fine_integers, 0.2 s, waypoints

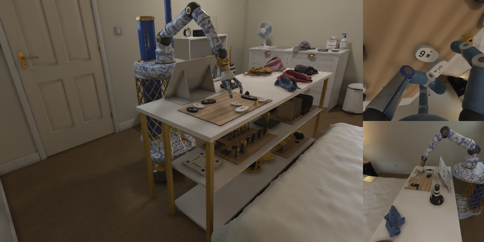R 655 39 829, 35 3 -94, 94 6 35, 83, tips 0 28 100, 52 30 147, -52 30 147. Base. Camera 1458 -1053 1249, -70 59 -40, 66 75 -5
65488,3867,82949,19736,20979,3832,8251,0,2777,9985,5199,2985,14652,-5216,2975,14658,0,0,0

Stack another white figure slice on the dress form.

65944,3206,81244,20159,20447,3689,8243,0,2766,9987,5227,2977,14628,-5273,3043,14645,0,6,1
